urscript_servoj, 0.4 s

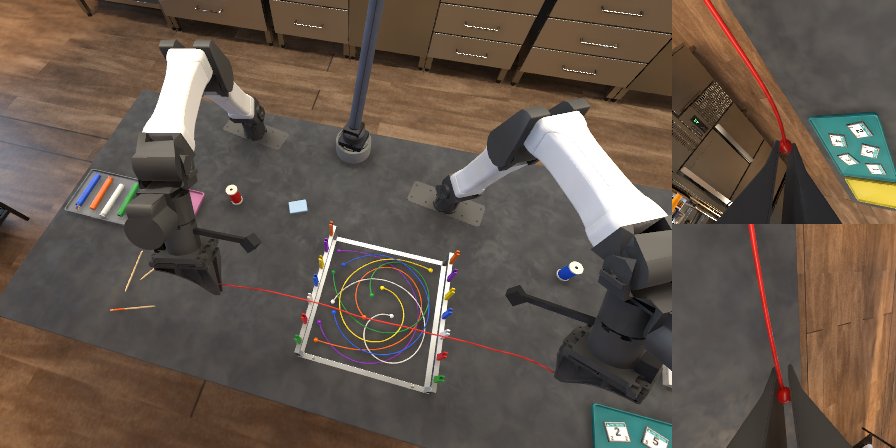R joints 23 29 64 51 89 92, 537 -44 187, 53 24 -81, 76 29 58, 7. L joints -38 16 70 60 86 26, 422 545 216, 48 30 -82, -81 50 -30, 8. Camera 595 247 820, -39 -21 -90, -43 90 -2
servoj([0.4063, 0.5042, 1.1165, 0.8959, 1.5569, 1.6081]) # right
rq_move(230) # right
servoj([-0.6658, 0.2755, 1.2139, 1.0513, 1.5039, 0.4572]) # left
rq_move(227) # left

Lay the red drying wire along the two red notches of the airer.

servoj([0.4061, 0.4849, 1.2464, 0.7757, 1.5872, 1.6557]) # right
rq_move(243) # right
servoj([-0.6436, 0.2945, 1.3058, 0.9922, 1.5774, 0.6320]) # left
rq_move(240) # left
